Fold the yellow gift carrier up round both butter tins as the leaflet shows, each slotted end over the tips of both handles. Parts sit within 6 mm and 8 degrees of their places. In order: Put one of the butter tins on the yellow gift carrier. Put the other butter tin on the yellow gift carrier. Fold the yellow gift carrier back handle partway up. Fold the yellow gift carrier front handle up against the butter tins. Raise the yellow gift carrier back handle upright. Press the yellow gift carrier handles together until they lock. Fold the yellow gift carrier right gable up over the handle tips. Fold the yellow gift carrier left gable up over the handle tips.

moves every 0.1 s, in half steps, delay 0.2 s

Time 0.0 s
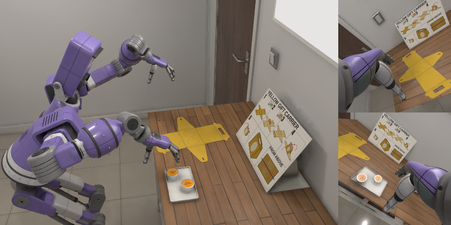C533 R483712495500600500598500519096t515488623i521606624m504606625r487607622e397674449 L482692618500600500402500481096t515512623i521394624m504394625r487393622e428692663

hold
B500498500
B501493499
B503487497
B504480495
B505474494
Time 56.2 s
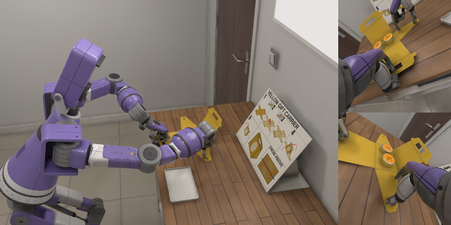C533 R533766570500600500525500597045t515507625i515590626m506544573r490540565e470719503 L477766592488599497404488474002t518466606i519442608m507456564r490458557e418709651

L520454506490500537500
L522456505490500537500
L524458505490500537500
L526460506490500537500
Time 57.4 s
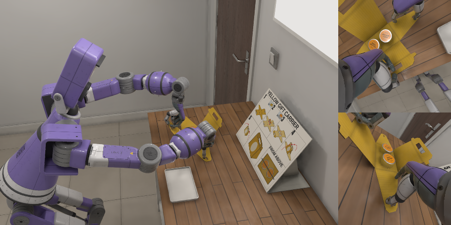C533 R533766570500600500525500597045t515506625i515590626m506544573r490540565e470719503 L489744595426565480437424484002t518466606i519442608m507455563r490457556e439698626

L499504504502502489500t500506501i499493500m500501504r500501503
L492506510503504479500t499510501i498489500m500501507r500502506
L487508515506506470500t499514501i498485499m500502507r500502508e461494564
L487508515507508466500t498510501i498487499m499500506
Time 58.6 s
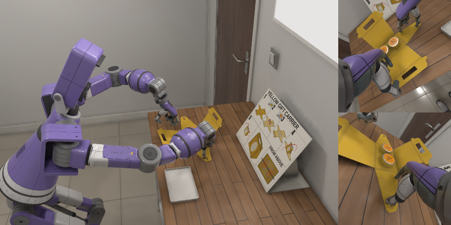C533 R533766570500600500525500597045t515506625i515590626m506544573r490540565e470719503 L484748602469595495406469489030t516484607i516422608m506457574r490460566e417700652

L482516510504506464500
L479520505505504466500
L475526497504502464500
L472530494502502465500
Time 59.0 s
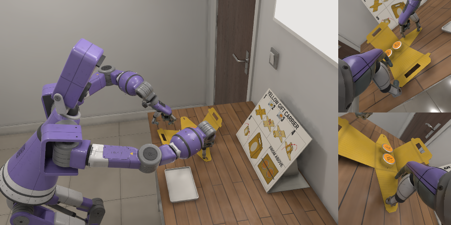C533 R533766570500600500525500597045t515506625i515590626m506544573r490540565e470719503 L481752605498600500400498494030t516484607i516422608m506457574r490460566e406703659

L474530492501500467500
L478524495502500471500
L487516497
L496506499501500494500
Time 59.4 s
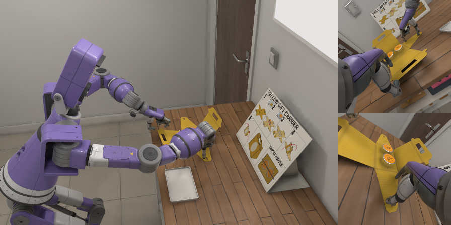C533 R533766570500600500525500597045t515506625i515590626m506544573r490540565e470719503 L476757604521598501402521494030t516484607i516422608m506457574r490460566e397710663

hold
hold
hold
hold
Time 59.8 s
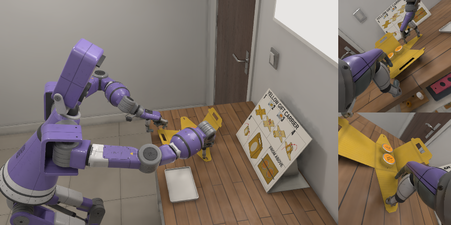C533 R533766570500600500525500597045t515506625i515590626m506544573r490540565e470719503 L475758604524597501403524494030t516484607i516422608m506457574r490460566e395711663

hold
L502516500
L504528499
L513530501
L522522507e509502496
L526516508
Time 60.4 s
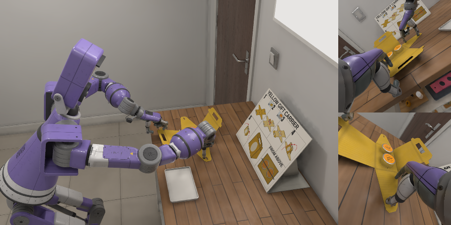C533 R533766570500600500525500597045t515506625i515590626m506544573r490540565e470719503 L476761603524597501403524494030t516484607i516422608m506457574r490460566e396713663

L528506508
L526486506
L526462506
L530442508
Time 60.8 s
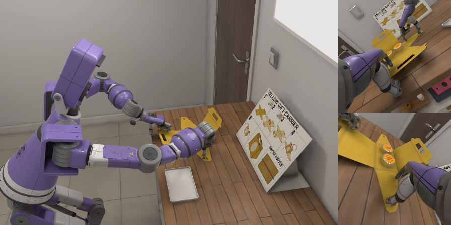C533 R533766570500600500525500597045t515506625i515590626m506544573r490540565e470719503 L481764605524597501403524494030t516484607i516422608m506457574r490460566e399713662

L539432510
L548430514501502494500e516466497
L554436514500502490500
L559448517501500487500
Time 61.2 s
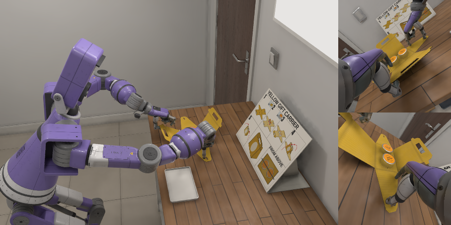C533 R533766570500600500525500597045t515506625i515590626m506544573r490540565e470719503 L488751607524597501403525494030t516484607i516422608m506457574r490460566e402707661

L567454518501500485500
L570464519500500484500
L572472521500500484500e526496486
L575482522500500484500t501500500
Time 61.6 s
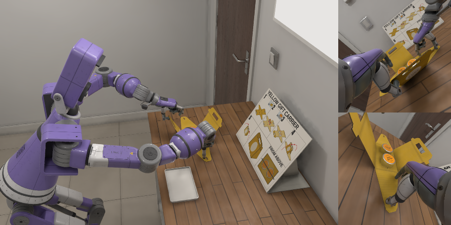C533 R533766570500600500525500597045t515506625i515590626m506544573r490540565e470719503 L503740611535594502406535495030t516484607i516422608m506457574r490460566e406705659

L572490519501500485500
L559500516
L546502512501498496500t500499500
L524502507
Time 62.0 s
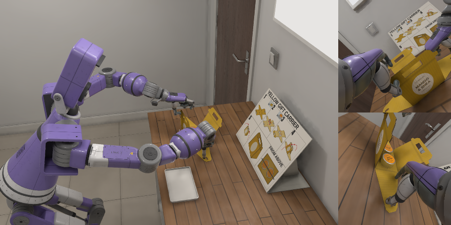C533 R533766570500600500525500597045t515506625i515590626m506544573r490540565e470719503 L516737614542591502410543496030t516484607i516422608m506457574r490460566e412705655

L509502502500500498500
hold
Lt499500499
Lt499500500
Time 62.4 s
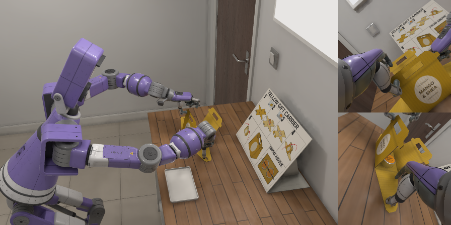C533 R533766570500600500525500597045t515506625i515590626m506544573r490540565e470719503 L520737615544590502410544495029t516483607i516422608m506457574r490460566e413706654

Lt500504504i500493503m499499504r500500501
Lt501517512i500477506m498488524r499498515
Lt501533511i503460503m497454540r497475542
Lt498543499i505461497m498423530r497439546
Lt497535489i505475494m500426508r498414520
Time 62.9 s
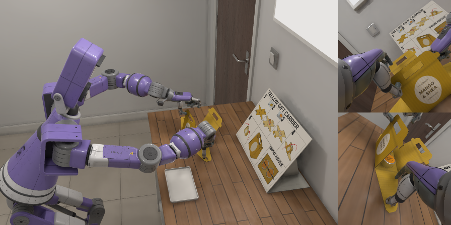C533 R533766570500600500525500597045t515506625i515590626m506544573r490540565e470719503 L520737615544590502410544495083t517508620i517390614m503430610r488449598e413706654

Lt497520488i503487494
Lt500507493i501494497m501484493
Lt501502497r501490494
L504500501500498500500t501501498
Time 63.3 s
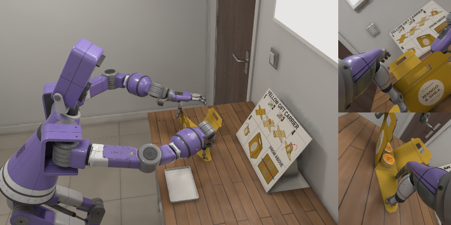C533 R533766570500600500525500597045t515506625i515590626m506544573r490540565e470719503 L520737615544590502410544495096t514536607i521370607m504370609r487372606e413706654

L521498503499490506500t500500499
L542496505499482513500
L556500510498478517500e557476454
L557508516497478521500
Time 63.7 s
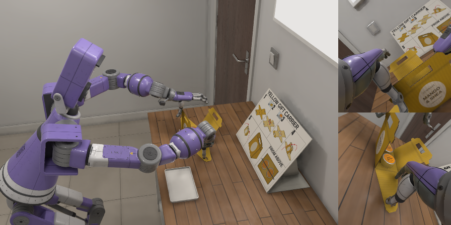C533 R533766570500600500525500597045t515506625i515590626m506544573r490540565e470719503 L525737616538592505409538487096t515537606i521370607m504369608r488369604e418705651

L549516520495482526500
L540522516494486530500
L525524511493492532500
L512524506493498532500
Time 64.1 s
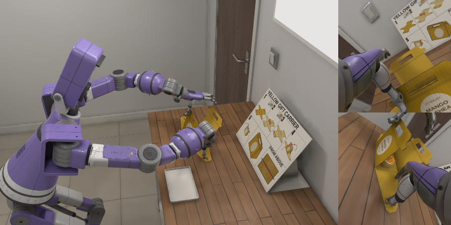C533 R533766570500600500525500597045t515506625i515590626m506544573r490540565e470719503 L533740620522598505406522476096t515537605i521370607m504369608r488369604e429701640

L504526501493500532500t500499501
L498526498492500530500
L484520493494500520500
L468510493498500509500
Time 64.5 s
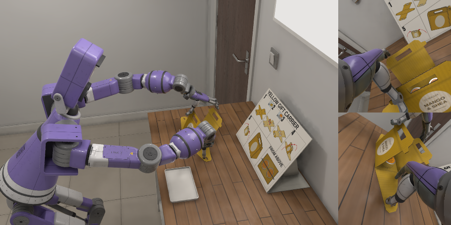C533 R533766570500600500525500597045t515506625i515590626m506544573r490540565e470719503 L533745620498600499403498474096t515536606i521370607m504369608r488369604e437700629

L455498492500500500500
L450490489503500495500m500503503r500503503e461490556
L449488485503500493500t500497502i500503502m500502500r500506506e457488555
L454490488501500494500t500496504i500504503m500502501e466492542
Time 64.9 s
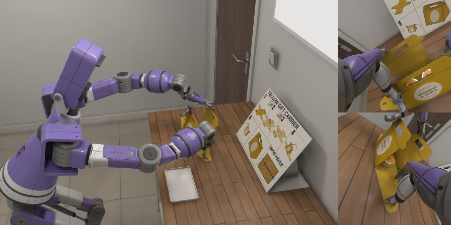C533 R533766570500600500525500597045t515506625i515590626m506544573r490540565e470719503 L524744617498600500403498474096t515536606i521369606m504371610r488370606e432700637

L474492492t500496504i500504503r500504503
L491492498
L502494500t500497502i500502502m500501501r500502501
L502492500500500500500t500496502i500502501m500502501
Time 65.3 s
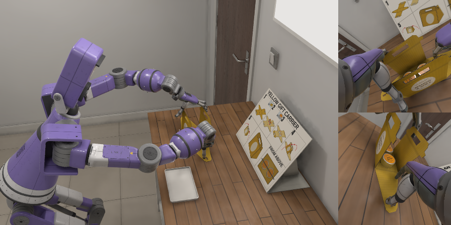C533 R533766570500600500525500597045t515506625i515590626m506544573r490540565e470719503 L519743616500600500403500474096t515532610i521374609m504372610r488376610e427699643

L502492500t500495503i500503502m500503502r500502501
L500494500t500495503i500504502r500502501
L500494500t500495503i500503502m500502501
L502494500t500498502m500501501r500501501
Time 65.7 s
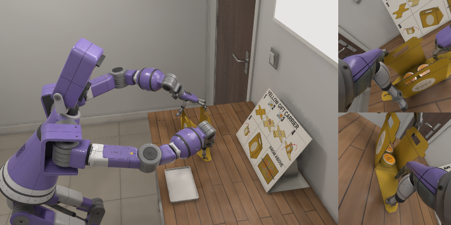C533 R533766570500600500525500597045t515506625i515590626m506544573r490540565e470719503 L519741616500600500403500474096t515527613i521377611m504375612r488377611e427698643

Lt500498501i500502501m500501501
Lt500497502i500502502m500502502r500501501
Lt500496502i500503502
Lt500501499i500499500
Lt500503499i501500500r499502502
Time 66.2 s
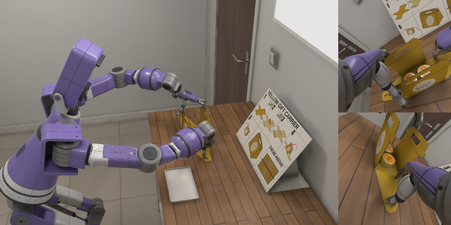C533 R533766570500600500525500597045t515506625i515590626m506544573r490540565e470719503 L519740616500600500403500474096t515522617i521380614m504377614r488379612e427698642

Rt500496500r500500501 Lt500502499i500501501m500501501r499503502
R501502496i500502500m500500501 L500498500t501501500i500501501r500501501
R501490496t500496499i500499498 L500496500t500502499i500499500r500498499
R501476496502504500500t500503494i500494490m500500501 L500494500502500498500t500499501i500498499m500499500r500500501
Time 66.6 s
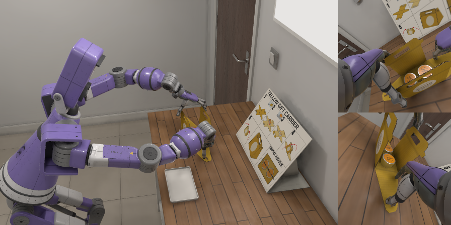C533 R533766569500600500525500597047t515505625i515590626m506544573r490540565e470719503 L519740616500600500403500474096t515525615i521380614m504378614r487381614e427698643

R499468496502510500500t500509487i500494491m500500501 L500492500t500494503i500501500m500501500r500501501
R501476494500520500500t500505492i500497493 Lt500492503i500503501
R500490490500530500500t500503493i500497494 L500496500500500498500t501492503i500503502
R499502488500536500500t500502500i500497499e501502457 Lt500496502
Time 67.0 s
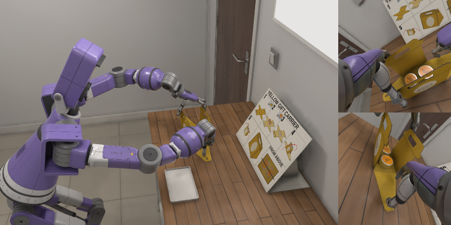C533 R533761569500600500530500595038t515510617i515584617m506544574r490540565e471718499 L519739616501600501403501474096t515522617i521379614m504378615r487381615e427697643

R501506485502538498500t500508498i501492498m500500497r500500498 L500500500500500498500t500501500i500499500
R501506485502538498500t500501499i500499500m500500499r500500501 L500502500502500498500t500502500m500500501r500501500
R501506485502540500500t500503498i500497498m500500499r500500499 Lt500501500i500501500
R501506485500540500500t500505499i500496499m500500497r500500497 L500502500502500498500t500499500m500501501r500501501
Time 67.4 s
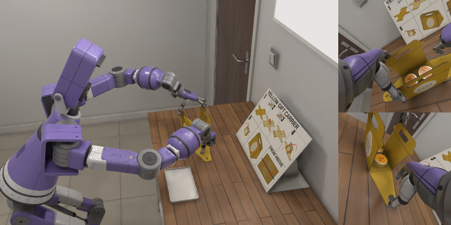C533 R534762566501600501556499583030t515516613i516577614m506544573r490540565e470719491 L519739616503600501403503474096t515519619i521380615m504379615r487382615e426697643

R499506488500540500500t500506499r500500497 L500502500r500501501
R499506488500540500500t500496498i500505499m500500502r500500502 L500502500500500498500
R501506487502540500500 L500502500500500498500i500500501
R501506485502540500500t500494499 L500502500
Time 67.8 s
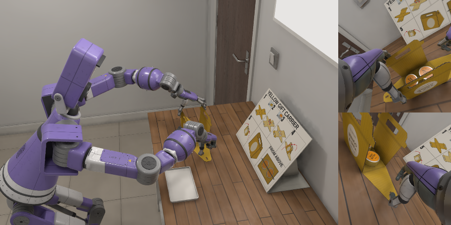C533 R534762563501600500575499566024t515519612i516574613m506544570r490540562e470720487 L519739616504600501403504474096t515518618i521382615m504380616r488383616e426698644

R501506485500540500500 L500504500502500498500
R501506485500538500500 Lt500499501i500501501m500501501r500501500
R500508490500534498500 L498502500500500498500
R500514492500526498500 L498502500500500498500i500502501r500501501
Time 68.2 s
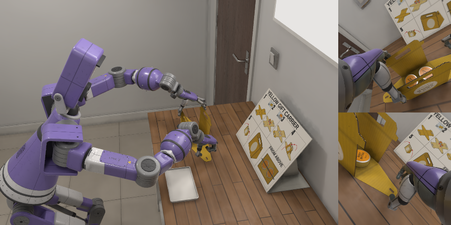C533 R534764560502600501592498539035t515513611i515582612m506544574r490541566e469721486 L519739616506600502404506474096t515518619i521381616m504380616r488383616e426698644

R499518494500518500500 L500502500502500498500t501498501m500501501r500501501
R502514498 L500504500502500498500
Re502492500
R500500500 L500502500500500498500
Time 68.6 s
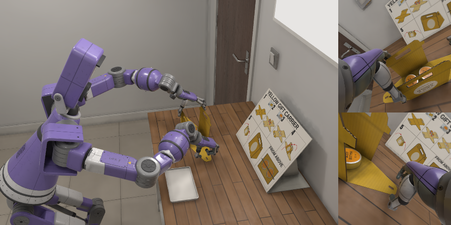C533 R534766558503600501597497526035t515513611i515582612m506544574r490541566e469723487 L519739616507600502404507474096t515517619i521382616m504381617r488384617e425698645

Lt499499500m500501500
L500502500502500498500t500499500
hold
L500502500500500498500i500501501
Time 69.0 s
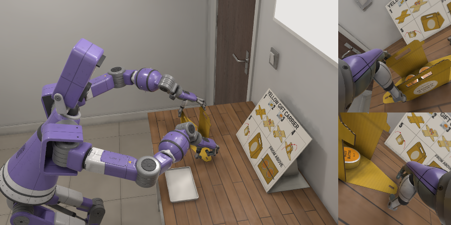C533 R534767558503600501597497526035t515513611i515582612m506544574r490541566e469721487 L519740616509600502404509474096t515516620i521383616m504382617r488385617e425699645

L500502500500500498500r500501501
Li500502501
L500502500502500498500t500499501m500501501
hold
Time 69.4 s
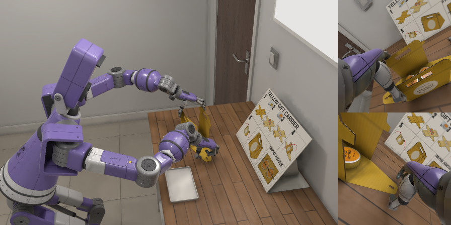C533 R534767558503600501597497526035t515513611i515582612m506544574r490541566e469721487 L519740616510599502404510474096t515516620i521383617m504382617r488385617e424699645

L500502500502500498500
L500502500500500498500
L500502500500500498500
L500502500500500498500t500498500i500502501r500501501
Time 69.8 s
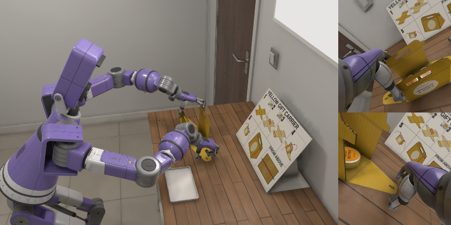C533 R534767558503600501597497526035t515513611i515582612m506544574r490541566e469721487 L519740616511599503404512475096t515515620i521384617m504383618r488386618e424700646

L498502500502500498500m500501501
L498502500502500498500
hold
L500502500500500498500r500501500
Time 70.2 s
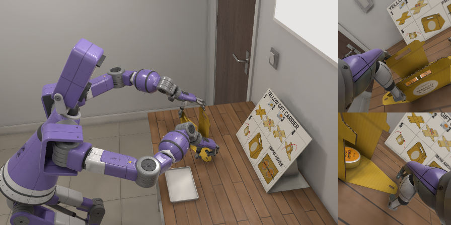C533 R534767558503600501597497526035t515513611i515582612m506544574r490541566e469721487 L519740616513599504404514475096t515513620i521385618m504384619r488386619e423700646

hold
L500502500502500498500
L500502500502500498500t500500501
hold
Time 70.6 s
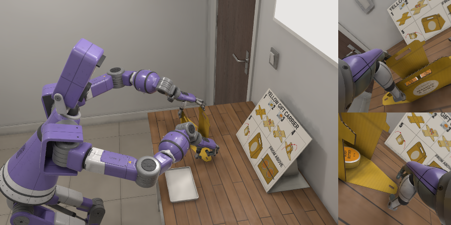C533 R534767558503600501597497526035t515513611i515582612m506544574r490541566e469721487 L519741616514599504404515475096t515513620i521386618m504384619r488387619e423700647

L500502498500500498500t500499501i500501501
Lm500501500r500501500
L500502500500500498500
Li500502501m500501501
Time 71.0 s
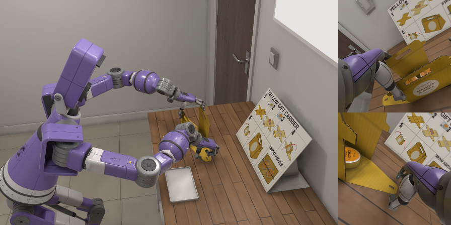C533 R534767558503600501597497526035t515513611i515582612m506544574r490541566e469721487 L519741616516599504405516475096t515513621i521386618m504384619r488388619e423701647

Lt500499501
Lr500500501
Lt500498501m500501501r500501501
Li500502501m500502501
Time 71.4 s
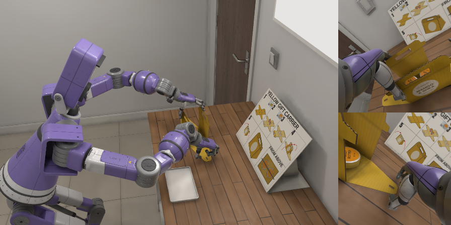C533 R534767558503600501597497526035t515513611i515582612m506544574r490541566e469721487 L519741616516599504405517475096t515513622i521387619m504385620r488389619e422701647

hold
L502500502498500509500t500501499i500501501
L504498501496500517500t500506497i500499500m499500500r500498499e515482484
L504496499495500522500t500508497m500499500r500496498
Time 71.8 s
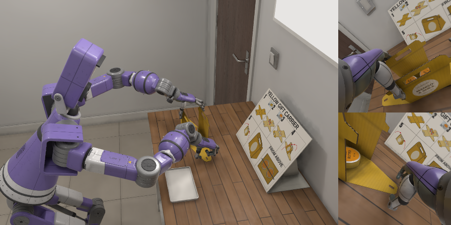C533 R534767558503600501597497526035t515513611i515582612m506544574r490541566e469721487 L519741616514599503404515474096t515511622i521388620m504387621r488389620e423701647

L502494500495500522500t500503500i500501501m500501502r499500500
L502494500t500499501i500501500m500499500
L500492500t500491503i500504502m500502500r500504502
L500492500502500498500t501483504i500509503m500506501r500504502
